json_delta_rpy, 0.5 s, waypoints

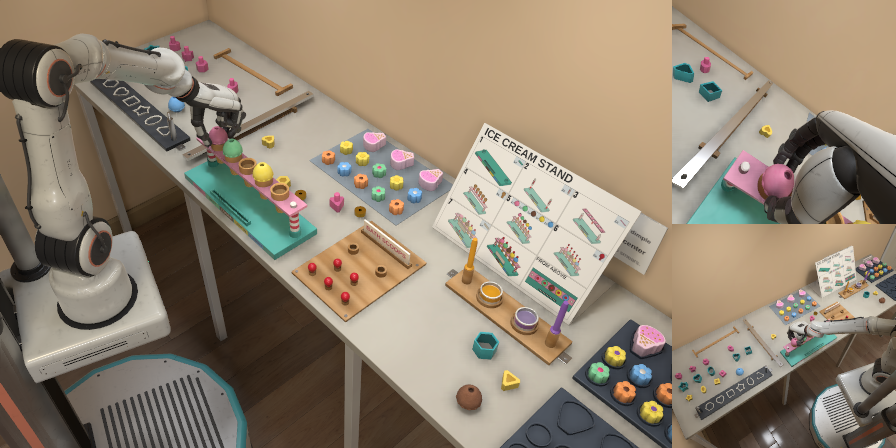R 465 366 157, -1 1 -100, 96 28 -1, 43, tips 21 31 177, 34 96 178, 9 95 177, -14 61 80, -31 59 72. Base. Camera 152 -1036 1204, 30 64 -70, 90 -43 0

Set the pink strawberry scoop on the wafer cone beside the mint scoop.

{"arm": {"position": {"x": 0.3, "y": 0.2, "z": -4.0}, "rotation": {"roll": 0.0, "pitch": -0.1, "yaw": -0.1}, "grip": 0.34, "thumb": {"thumb_x": 0.0, "thumb_y": -2.2, "thumb_z": 0.1}, "index": {"index_x": 0.4, "index_y": 2.2, "index_z": 0.0}, "middle": {"middle_x": 0.0, "middle_y": 2.3, "middle_z": -0.1}, "ring": {"ring_x": -0.4, "ring_y": 0.1, "ring_z": -0.3}, "little": {"little_x": 0.6, "little_y": -0.1, "little_z": 0.1}}, "base": {"forward": 0.0, "left": -0.1, "turn_left": 0.0}}
